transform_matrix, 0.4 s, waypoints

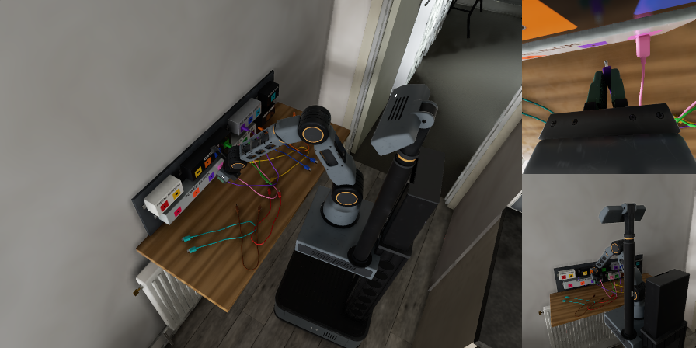R 553 69 986, 43 -7 -90, -15 -99 0, 11. Base. Camera 35 859 2099, 26 -59 -76, -92 -40 0
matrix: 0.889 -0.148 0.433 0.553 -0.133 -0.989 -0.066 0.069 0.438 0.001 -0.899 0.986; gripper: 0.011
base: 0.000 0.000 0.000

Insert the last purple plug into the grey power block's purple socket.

matrix: 0.891 -0.157 0.425 0.567 -0.144 -0.988 -0.064 0.080 0.430 -0.004 -0.903 0.983; gripper: 0.000
